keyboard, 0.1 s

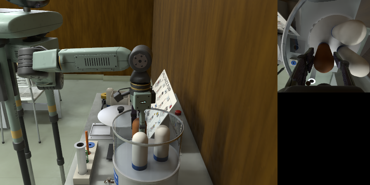R 10 431 694, 0 100 0, 19 0 -98, 57. Base. Camera 670, 1 39 92, 100 -2 0

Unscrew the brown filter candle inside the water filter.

> x19
